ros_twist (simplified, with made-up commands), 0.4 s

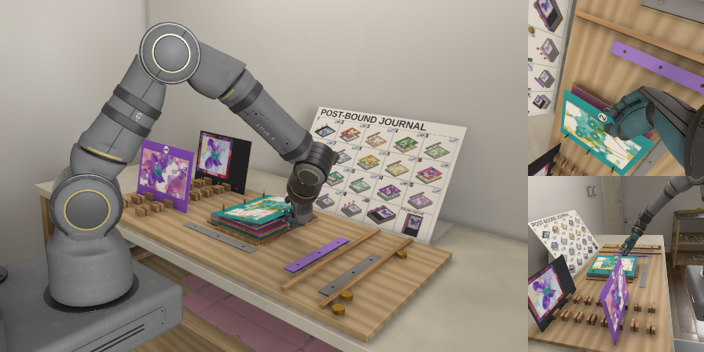R 488 -92 916, 47 85 -23, 7 -30 -95, 12, tips 13 27 104, 18 53 105, 3 52 105. Base. Camera -280 -631 1254, 75 60 -28, 64 -77 5

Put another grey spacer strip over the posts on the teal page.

twist: {linear: {x: -0.013, y: -0.019, z: 0.070}, angular: {x: 0.00, y: 0.00, z: 0.00}}
gripper: {position: 0.012}
thumb: {thumb_x: 0.000, thumb_y: 0.000, thumb_z: 0.000}
index: {index_x: -0.002, index_y: -0.002, index_z: 0.000}
middle: {middle_x: 0.000, middle_y: 0.000, middle_z: 0.000}
cmd_vel: {linear: {x: 0.000, y: 0.000}, angular: {z: 0.000}}
